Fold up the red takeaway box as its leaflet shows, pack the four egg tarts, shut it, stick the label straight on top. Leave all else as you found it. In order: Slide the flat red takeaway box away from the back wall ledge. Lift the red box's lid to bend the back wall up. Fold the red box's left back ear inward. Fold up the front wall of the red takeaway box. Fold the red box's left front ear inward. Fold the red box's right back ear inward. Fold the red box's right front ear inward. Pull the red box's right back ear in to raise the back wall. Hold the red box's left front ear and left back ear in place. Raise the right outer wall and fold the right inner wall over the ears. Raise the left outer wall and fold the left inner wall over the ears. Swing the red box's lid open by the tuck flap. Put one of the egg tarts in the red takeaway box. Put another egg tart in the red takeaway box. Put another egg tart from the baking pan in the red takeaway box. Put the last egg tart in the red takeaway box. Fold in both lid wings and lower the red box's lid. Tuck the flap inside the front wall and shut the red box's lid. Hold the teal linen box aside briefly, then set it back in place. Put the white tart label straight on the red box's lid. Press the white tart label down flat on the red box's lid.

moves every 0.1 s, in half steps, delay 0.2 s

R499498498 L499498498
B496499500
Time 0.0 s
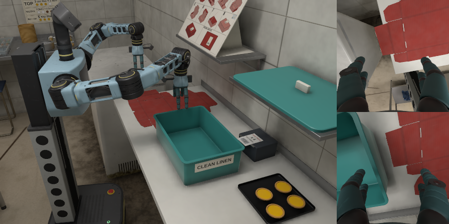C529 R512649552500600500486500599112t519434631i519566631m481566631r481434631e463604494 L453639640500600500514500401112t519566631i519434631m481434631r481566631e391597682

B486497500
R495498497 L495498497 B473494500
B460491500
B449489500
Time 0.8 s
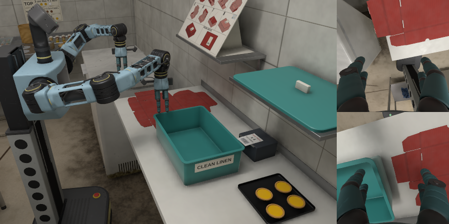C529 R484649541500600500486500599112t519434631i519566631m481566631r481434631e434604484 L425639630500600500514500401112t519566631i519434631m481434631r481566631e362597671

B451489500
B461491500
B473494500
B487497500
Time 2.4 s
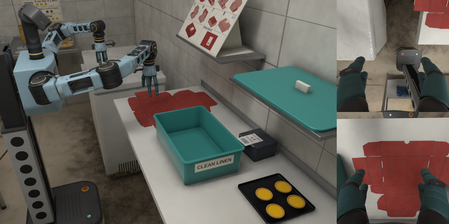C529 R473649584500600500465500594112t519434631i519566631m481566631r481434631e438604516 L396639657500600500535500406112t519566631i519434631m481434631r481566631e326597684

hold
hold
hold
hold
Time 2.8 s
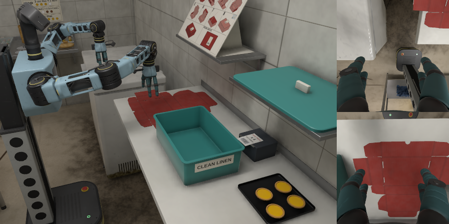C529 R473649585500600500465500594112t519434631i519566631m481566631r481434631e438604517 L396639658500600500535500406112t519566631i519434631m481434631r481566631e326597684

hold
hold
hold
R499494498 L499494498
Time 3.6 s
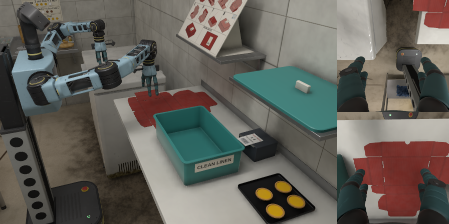C529 R473647585500600500465500594112t519434631i519566631m481566631r481434631e437602517 L396637657500600500535500406112t519566631i519434631m481434631r481566631e326595684

R497436497e499442504 L499436498e504440499
R499448498e500446502 L499448498e502444500
R499466496e502460500 L499466498e502456500
hold
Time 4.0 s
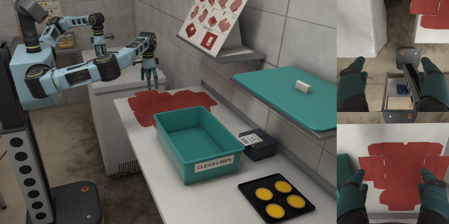C529 R473637585500600500465500594112t519434631i519566631m481566631r481434631e437593517 L396627657500600500535500406112t519566631i519434631m481434631r481566631e326586684

hold
R499498498
hold
hold
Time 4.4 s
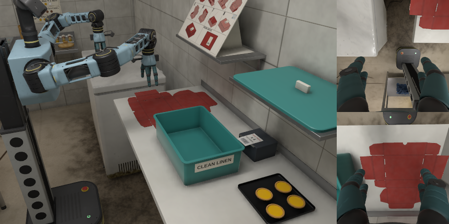C529 R473635585500600500465500594112t519434631i519566631m481566631r481434631e438590517 L396625657500600500535500406112t519566631i519434631m481434631r481566631e326583684

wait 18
R496520501t500505500i500495500m500495500r500505500 L515508491500482500500t500495500i500505500m500505500r500495500
R495542505 L533520483500460500500
R491568510t500505500 L556534475500434500500t500495500i500505500m500505500r500495500
R490584514t500502501i500496501m500496501r500504501 L573544471500414500500t500498501i500504501m500504501r500496501
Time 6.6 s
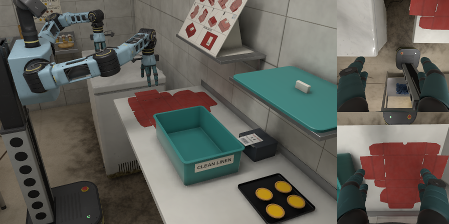C529 R473636585500600500465500594110t519437631i519563631m481563631r481437631e438591517 L397626657500600500539500408111t519563631i519436631m481436631r481564631e328582684

R489594518t500512502i500481503m500481503r500519503 L582550467500402500500t500488502i500519503m500519503r500481503e584462478
R487598517t500504501i500494502m500494502r500506502 L587552464500398498500t500495501i500508502m500508502r500492502
R487596517t500512501i500482502m500482502r500518502 L589552464500396498500t500488501i500519502m500519502r500481502
R488594516t500494498i500508497m500508497r500492497e500542518 L589552464502394499500t500506498i500491497m500491497r500509497
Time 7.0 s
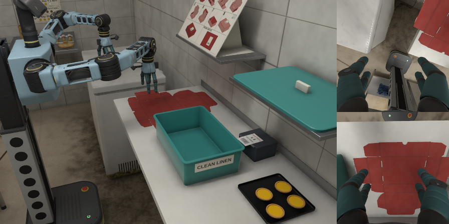C529 R472649587500600499465500594091t519446633i519552633m481552633r481448633e438597519 L409632653499600499575501434091t519555633i519448633m481448633r481552633e340577681

R488586516e496536517 L589554464500394498500
R490576514t500492498i500512497m500512497r500488497e494532515 L589554464500394498500
R491562512e496530517 L590554463501394496500i500494499m500494499r500506499
R492550508e497524514 L591552465501394496500e594518453
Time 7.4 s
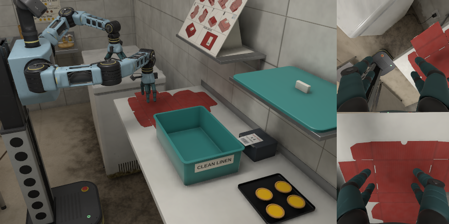C529 R470664590500600499465500593097t519442631i519555632m481555632r481445632e438603521 L423641648499600500599501485097t519558631i519445632m481445632r481555632e355574675

R493532504 L589554464500394498500e593528451
L589554464500394498500
R498506500 L590554463500394498500
L590554463501394496500
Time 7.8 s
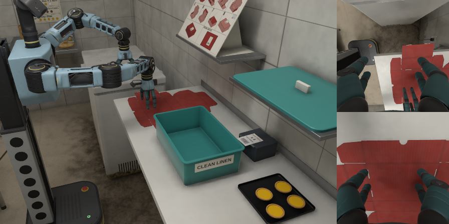C529 R469672592500600500465500594102t519441631i519559631m481559631r481441631e438606523 L437649643499600500591501541102t519559631i519441631m481441631r481559631e369577667

L590552463501394496500
L589552464501396496500
L587552466500398498500
L587550466500398498500
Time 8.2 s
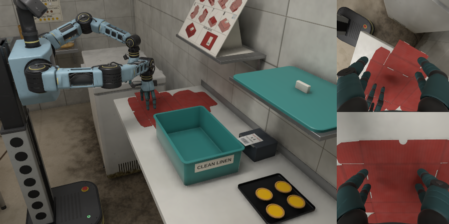C529 R470672592500600500465500594102t519441631i519559631m481559631r481441631e438606523 L451658638499600500555501584102t519559631i519441631m481441631r481559631e382582657

L585550465500400498500
L582548467501402496500
L571544470499414487500
L556534475499430481500
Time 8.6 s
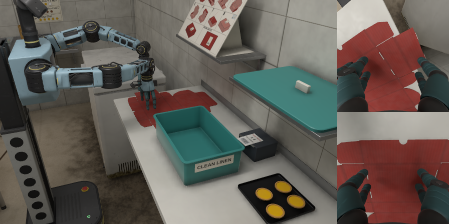C529 R470672592500600500465500594102t519441631i519559631m481559631r481441631e438606523 L465666634499600500503500600102t519559631i519441631m481441631r481559631e393594641

L535522482499454481500
L516510492499474487500
hold
hold
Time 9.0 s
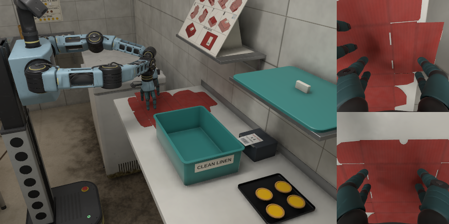C529 R470672592500600500465500594102t519441631i519559631m481559631r481441631e438606523 L474672630506600500468502595102t519559631i519441631m481441631r481559631e396600634

hold
hold
hold
hold
R496498499
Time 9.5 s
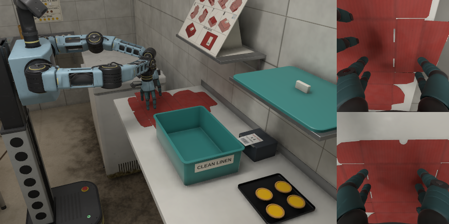C529 R470672592500600500465500594102t519441631i519559631m481559631r481441631e438606523 L475672630508600500465503594102t519559631i519441631m481441631r481559631e396600634

R494498499 L496498499
hold
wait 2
R498500500 L496500499
R499514498 L496514499
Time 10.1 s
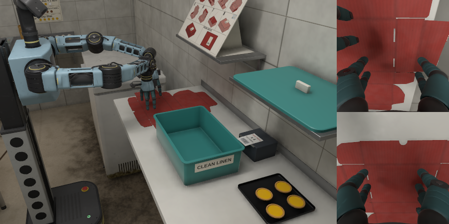C529 R469672592500600500465500594102t519441631i519559631m481559631r481441631e438606523 L475672630508600500465503594102t519559631i519441631m481441631r481559631e396601634

R501528496 L497528497500500498500
R501540494 L499540496501500496500
R501546494 L500546494501500494500
R501544496 L499544496501500494500
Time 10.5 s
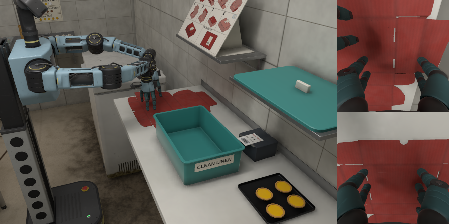C529 R470676592500600500464500593102t519441631i519559631m481559631r481441631e438608523 L476676630508600500465503594102t519559631i519441631m481441631r481559631e396603633

R499538498 L497538497501500494500
R499530498 L496528499
R499520498 L496520499
R498512500
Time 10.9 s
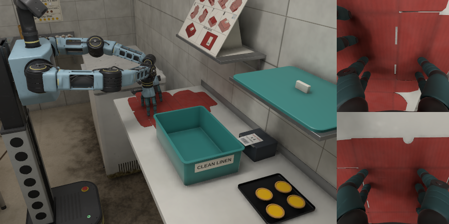C529 R470682591500600500465500594102t519441631i519559631m481559631r481441631e437611524 L476682629511599501465503594103t519559631i519441631m481441631r481559631e396606633

R498508500
Lt500499501
Lt501498501
hold
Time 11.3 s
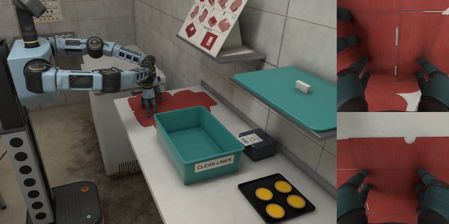C529 R470683591500600500465500594103t519441631i519559631m481559631r481441631e437612524 L476682629511599503465501594103t518560630i519441631m481441631r481559631e396607631

hold
R492506500 L492510500
R484504498 L484508500t502498501e492488539
R470504495i500499500m500499500 L470508497
R454504493i500499501m500499501 L454508495
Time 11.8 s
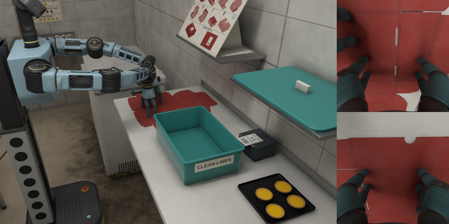C529 R470683591500600500465500594103t518441631i519560631m481559631r481441631e437612523 L476682629511599503465501594103t518560631i519441631m481441631r481559631e396606633

R438504491t500500501e506494468 L438508493i500501500e474462580
R425504487e506492467 L424508489e467460583
R415504485t500501501i500498501 L413508487t502497502
R407506483m500498500 L405508485
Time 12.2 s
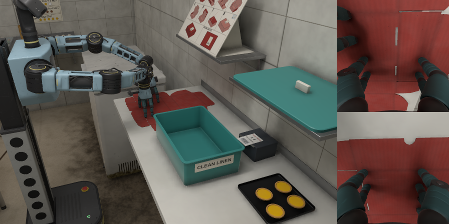C529 R463683590501600500465500594104t518440631i519560631m481560631r481441631e438611519 L469682628511599504465501594103t518560631i519441631m481441631r481559631e393599643

R402506482t500503500i500495501m500495501r500506501 L399508483t501496502
R400506481t500507501i500488502m500488502r500513502 L399510483t501497501i500502500m500501500r500498500
R403506482t500513502i500480503m500481503r500520503 L401510484t500493501i500510502m500510502r500490502
R409506484500500502500t501510501i500484502m500485502r500513502e501496486 L407510485t500487502i500519503m500519503r500481503
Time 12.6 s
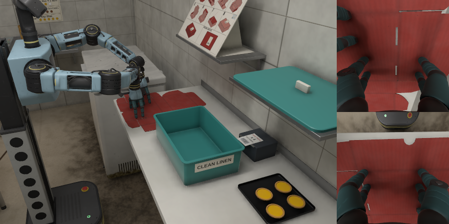C529 R450683588501600500465500594103t518441631i519559631m481559631r481443631e439610513 L456682626512599504465501594103t519561631i519441631m481441631r481559631e387591653

R419508486t501504501i500492501m500494501r500505501e500498490 L417510487t500484502i500522502m500522502r500478502e467486541
R429510487t500498500i500501500m500502500r500498500 L429512488t501488502i500514502m500511501r500489501e469498540
R445510490t500496500i500504500m500506500r500495500 L444514492t501495501i500504501m500499500r500501500e478508532
R461510492t500496499i500506499m500506499r500495499 L460514494t501500500i500497500m500491499r500509499
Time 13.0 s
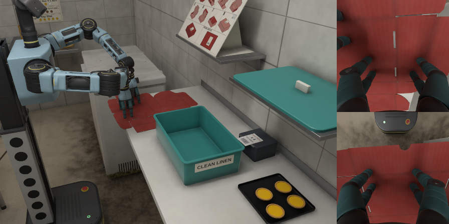C529 R437682585501600501465499594082t519449633i519548633m481547633r481452633e439609511 L443682623512599503465502594084t517553632i519453633m481459634r481541634e382586659

R477510494t500497499i500505499m500505499r500496499 L474514498t501503500i500493499m500489499r500511499
Rt500497499i500504499m500504499r500497499 Lt501503500i500493499m500490499r500510499
Rm500504499r500497499 L490502500t501504500i500492499m500492499r500508499
Ri500503500r500496500 L491490502t502507499i500491498m500491498r500509498
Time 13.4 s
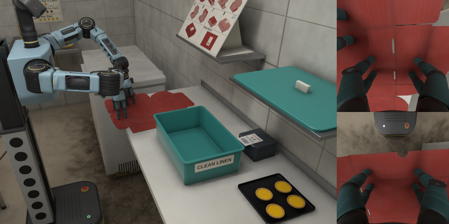C529 R431682584501600501465500594092t518445632i519553632m481553632r481447632e439609510 L437682622511599502465502594085t517552632i519452633m481452633r481548633e380586661

Ri500503500 L493474502t502507499r500507498
Rt500499500m500503500r500496500 L498460501t501505499i500495499
Rt500499500 L498464500t500501499
Ri500503499 Lt500499500
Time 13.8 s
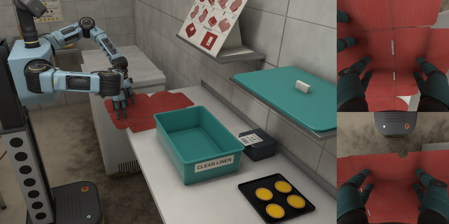C529 R431682585500600500464500593095t518443631i519554632m481555632r481445632e439609510 L436680622511599502465503594100t519559631i519443631m481443632r481557632e378585662

hold
Rm500501499
hold
hold
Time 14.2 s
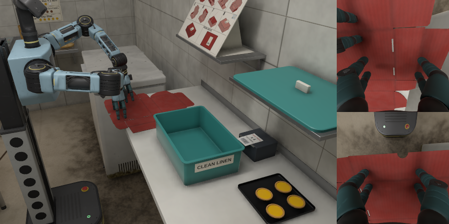C529 R431683584501600500464500593098t518442631i519556632m481557632r481445632e439609511 L436676622512599501465503594102t519559631i519441631m481442631r481559631e377584663

R511500499500498500500 L521512505499494512500
R526492502500494500500 L539524510498490524500
R540484504500492500500m500501500 L537532507498490524500
R546480505500492500500i500501500 L524534504
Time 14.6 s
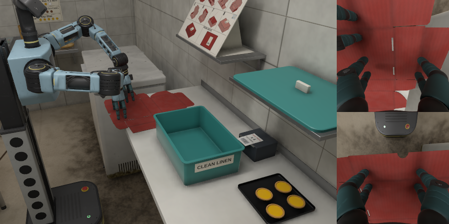C529 R432682585501600500463500593099t518442631i519557631m481557631r481444632e439609511 L438678623507600501463502593102t519559631i519441631m481442631r481559631e380586661

R532492504t500499500i500502500m500502500r500498500 L508528500
R514508501500496500500 L498520500500498500500
R504518501 L496512499
R500518500
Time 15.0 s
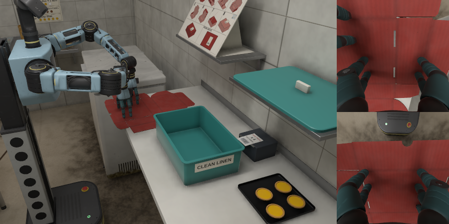C529 R438681585500600500460500592101t518441631i519559631m481559631r481442632e439609511 L442683624500600500460500592102t519559631i519441631m481441631r481559631e383591658

R500512500
hold
Rr500500499
hold
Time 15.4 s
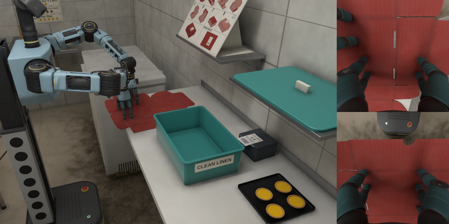C529 R438683585500600500460500591102t518441631i519559631m481559631r481441631e439610511 L442683624500600500460500592102t519559631i519441631m481441631r481559631e384591658

hold
R494506499500502500500 L494504499
R490506498 L490504498500502500500t499500500m500499500
R480506497500504500500 L484504496500504500500r500501500
R470506495500506500500 L479504495500506500500
R465506493500506500500t501501500r500501501 L473504493500506500500i500501500
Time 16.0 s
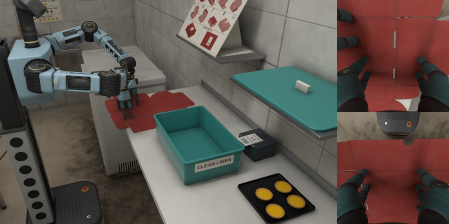C529 R437683585500600500460500592103t518440631i519559631m481559631r481441630e439610511 L441683623501600500460500592103t518559631i519441631m481441631r481559631e383591658

R463506493500508500500 L473504493500508500500
R467506494 L477504494
R474506496 L481504495t501500501
R483506496i500499500m500499500
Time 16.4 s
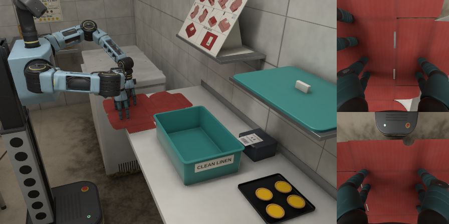C529 R432683585501600500464500593103t519440631i519559631m481559631r481441631e439610510 L438683623501600500464500593102t518559631i519441631m481441631r481560631e382590660

L490502498500502502500m500500499r500499500
Rt500502501 L494494499t501499500
L496482499
L496466499
